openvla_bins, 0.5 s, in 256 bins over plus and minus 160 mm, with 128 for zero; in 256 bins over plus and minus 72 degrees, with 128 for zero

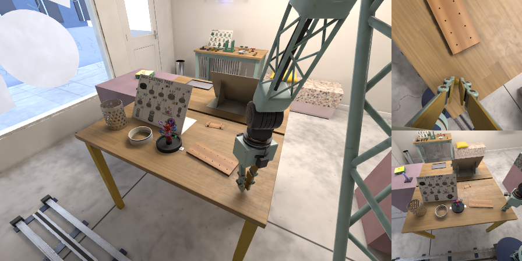R 202 225 717, 0 80 59, 95 -18 25, 15. Base. Camera 651, 0 -81 -59

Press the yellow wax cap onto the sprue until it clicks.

75 54 133 128 128 128 0 128 128 128
